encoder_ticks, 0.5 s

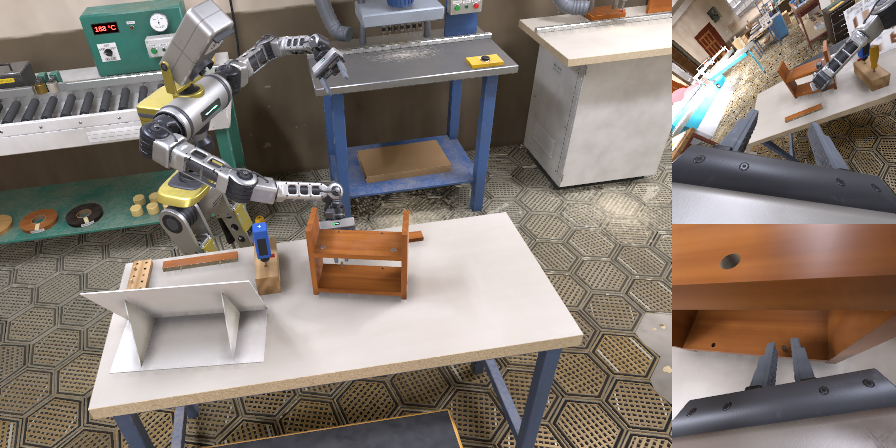R joints 69 6 -95 45 36 -86 -66, 611 -199 58, 33 -63 -70, -88 -47 0, 20. L joints 77 90 -62 114 -46 44 -85, 452 269 416, 58 -73 -36, -71 -23 -67, 70. Torso joints 460. Base. Camera 1110 -1378 1194, -31 72 -62, 94 34 -7
2833,2116,968,2561,2456,1073,1292,20,2927,3072,1344,3346,1522,2546,1083,70,460,0,0,2048

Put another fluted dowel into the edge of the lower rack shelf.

2907,2152,1009,2727,2483,921,1301,20,2927,3072,1343,3346,1522,2546,1083,70,460,0,0,2048
